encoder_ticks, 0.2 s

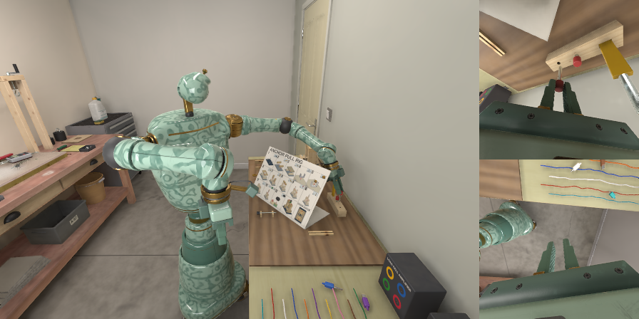R joints 118 26 -113 61 -102 110 -71, 587 -231 353, 0 0 -100, 91 -41 0, 17. L joints 78 71 -89 80 -117 58 3, 545 515 137, 43 3 -90, -8 100 0, 16. Torso joints 382. Base. Camera 964 -464 765, -71 57 -41, 65 76 -5
3394,2346,768,2740,892,3298,1244,17,2935,2852,1037,2960,721,2709,2084,16,382,0,0,2048

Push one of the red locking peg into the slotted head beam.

3394,2346,768,2741,891,3298,1245,17,2961,2938,1044,3063,682,2788,2159,0,382,0,0,2048
